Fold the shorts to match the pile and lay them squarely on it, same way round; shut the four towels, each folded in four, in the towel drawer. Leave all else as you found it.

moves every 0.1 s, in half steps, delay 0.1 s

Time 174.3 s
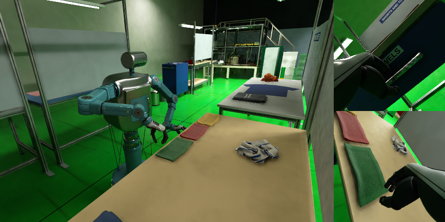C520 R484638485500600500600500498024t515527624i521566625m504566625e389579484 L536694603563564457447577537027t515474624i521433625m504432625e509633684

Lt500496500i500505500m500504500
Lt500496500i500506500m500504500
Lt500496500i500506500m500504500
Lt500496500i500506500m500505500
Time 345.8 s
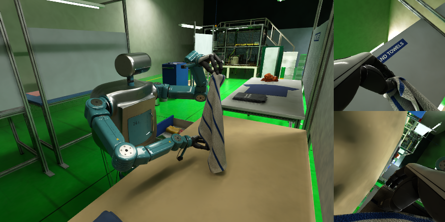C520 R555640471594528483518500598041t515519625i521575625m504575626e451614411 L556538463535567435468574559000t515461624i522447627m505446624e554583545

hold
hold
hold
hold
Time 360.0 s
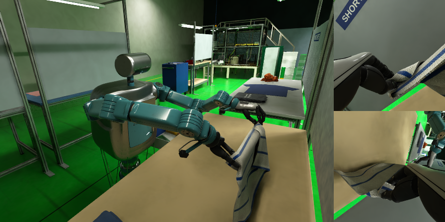C520 R552604380566563459533524591000t516539625i522554626m504549626e449558402 L609603458549582472428557541000t515461624i522447626m505446624e548608545

R460542527504502505500 L464546532504496505500
R460540527505502506500 L462542533504496505500e493524536
R462540527507502506500e467500480 L465542534505496506500
R462542527506502504500 L464544532506496508500
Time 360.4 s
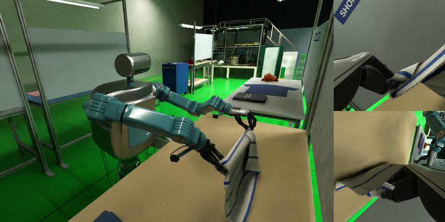C520 R545612385564566461533523592000t516539625i522554626m504549626e443557399 L602611463547584475426554540000t515462624i522447626m505446624e547613550

R459544526504502505500 L463546530504498509500
R459542526505502506500 L464544532504498509500
R460540527507502506500 L465544534506496508500
R461540529507502506500e471510485 L464544532507496510500
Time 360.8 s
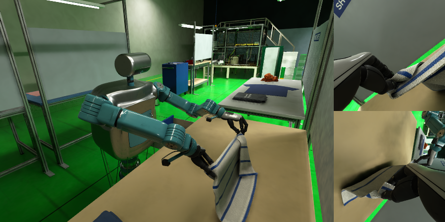C520 R537621391560570463533521592000t516539625i522554626m504549626e437557396 L595620469543588477422548541000t515462624i522447626m505446624e544618556

R460540527505502506500e474512486 L463544530507498510500
R460540527505502506500e476504491 L462542533506498508500
R459538530506502504500e480498494 L461542534506498508500
R457540531507502506500 L461542534507498510500
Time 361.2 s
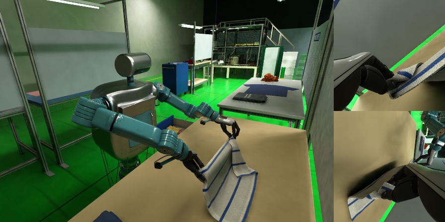C520 R529630397557574464533519592000t516540625i522554626m504549626e432558394 L586629475537591481419542541000t515462624i522447626m505446624e542622562

R458540528505502506500 L462542533507498510500
R461540529505502506500 L462542533507498510500
R459540530505500506500 L462542533507498510500
R459540530505500506500 L462542533507498510500e490510531
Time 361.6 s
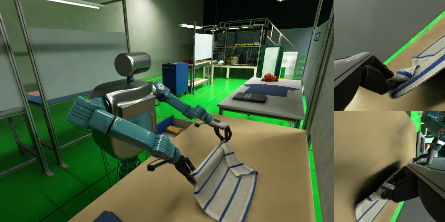C520 R521638403553578467533517593000t516540625i522554626m504549626e429558393 L578638481531594485416535542000t515462624i522447626m505446624e538625568

R458540528505500506500 L462542533507500510500e491508533
R459540530506500508500 L462540533507500510500e488508532
R457538531506502508500 L461538534505500511500e486508531
R456534534506502508500 L457536535505500511500
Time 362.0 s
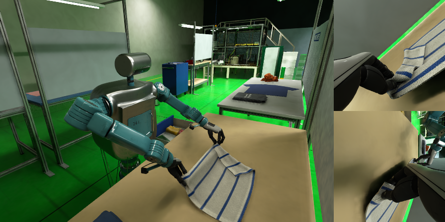C520 R512647409549582470532516593000t516540625i522554626m504549626e428559392 L570646488525596488414527543000t515462624i522447626m505446624e536627574

R454530534505500506500 L457534535507500510500
R454524534505500506500e487504495 L457528535507498510500
R455520532505500506500e481512491 L459522535507498510500
R459516530504500505500e478512490 L460518532507500510500i496529485
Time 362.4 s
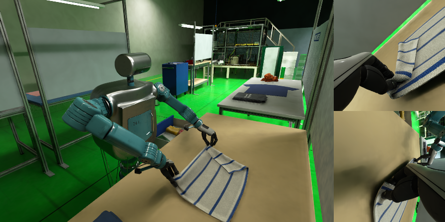C520 R503653416545585472531514594000t516540625i522554626m504549626e426559392 L560653494518598491412520543000t515462624i522448626m505446624e532629580

R461512529503502503500e479508492 L463516530507500510500
R462510528503502503500e481508491 L467514529504500509500
R466508527504500505500e480508494 L469510528504500509500
R470506525e478514495 L472508524506500508500
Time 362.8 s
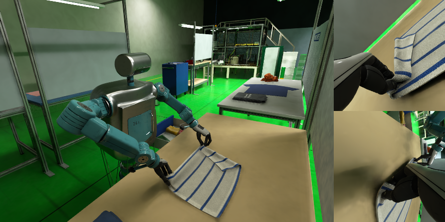C520 R495656422542587473531514594000t516540625i522554626m504549626e422561391 L553656500511599494411513544000t515462624i522448626m505447624e530629584

R473504522503500503500e480510494 L475508523505500506500
R476504520e485504496 L478506519504500505500
R480502518e488504497 L482504517504500505500
R488500512e488504497
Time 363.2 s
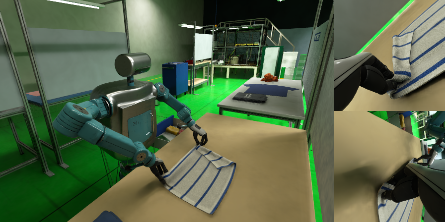C520 R490657425541588475531513594000t516540625i522554626m504549626e419562390 L548657504507600497410508544000t515462624i522448626m505447624e529629587

Re496504500
R497498503 L499500503
hold
hold
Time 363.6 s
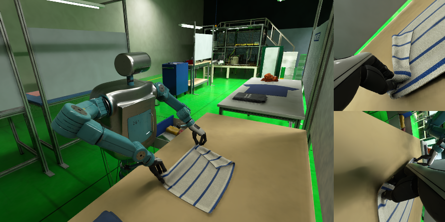C520 R490657426541588475531513594000t516540625i522554626m504549626e418563389 L546657505506600497410507544000t515462624i522448626m505447624e528628588

hold
hold
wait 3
R495498504503500503500t504539479i497473486m501487491e495502498 Lt505464481i496527486m499508495
R495500503t502523489i498486493m500497496e492506497 L502498504500502500500t503479491i498511495m499500499
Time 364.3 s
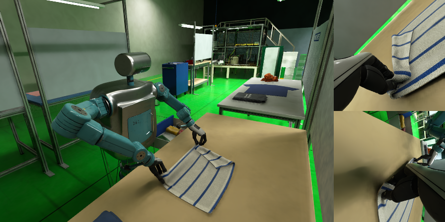C520 R490657426541588475531513594000t516540625i522554626m504549626e418563389 L547658505506600497410507544000t515462624i522448626m505447624e528628588

R496500502503500503500t500499497i499503498m500511498e490508498 Lt501502499i499493499m499489501e503494507
Rt500487499i500514500m500516500e493506499 Lt500514500i499484499m500484501
Rt500485500i500513499m501515499 L497498503t501517501i499482499m500485501e499494503
R497500503t500487501m500510500 Lt500515501i500486499m500492501
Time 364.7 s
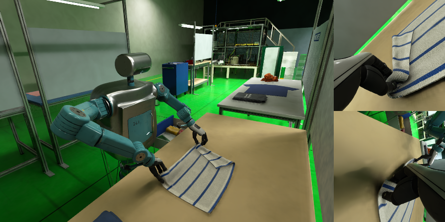C520 R489657426539589476531512594013t515534624i521563626m504562625e417565389 L547657505506600497411507545018t515469624i521437626m504434625e529627589

R498500501t500495501i500502500m500503500 L502498499t500505500i500496499m500498500
R494494501t500499500 L502490499i500501500
R483488506503504501500t500501500e471506496 L499484503500504500500t500498500
R477478508503508503500i500499500m500499500e454516495 L501476506500508500500t500499500
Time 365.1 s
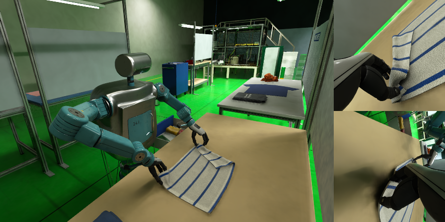C520 R488657426539589476530512595027t515526624i521568626m504568625e416565389 L547657505506600497411507545034t515477624i521429625m504429625e529628589

R476472509505510502500e447514496 L502466508500512500500
R476464509505512502500e446510498 L500458509500514500500
R481460507509516505500e452512500 L505456506501522502500
R490448502510518508500e457506502 L514444502500530500500
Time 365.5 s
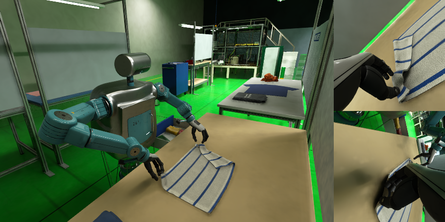C520 R483652428536590477537509593026t515527624i521567626m504567625e405568388 L547650507506600497414507551032t515477624i521430625m504429625e532624591

R494446501511516510500e466512503 L513440500500534500500
R496446500510512508500e470510503 L513442499498534501500
R497466497507508506500e481508502 L508466498498522501500
hold
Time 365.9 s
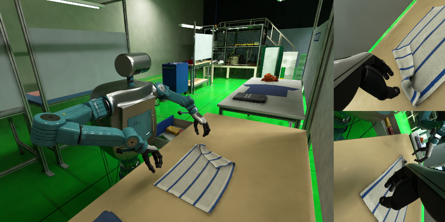C520 R481640429528594480547505588026t515527624i521567626m504567625e397570388 L549638507505600495429507570032t515477624i521430625m504429625e536613596

hold
hold
L500500500
hold
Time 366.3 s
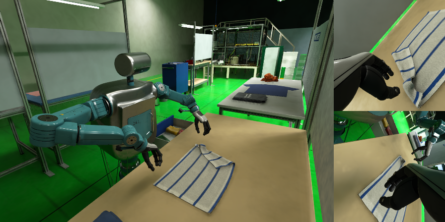C520 R481639428527594481548504588026t515527624i521567626m504567625e396570388 L550637507505600495431507572032t515477624i521430625m504429625e536611597

R504500505501500502500t500494500i500506500m500506500 L501500497500504500500t500506500i500494500m500494500
R511500510503502503500t500490500i500510500m500510500 L506500489500508500500t500507500i500493500m500493500
R517500517507502506500m500509500 L509500482500512500500
R521502521508502507500 L510500478500516500500
R524502524510504508500 L510498473500520500500
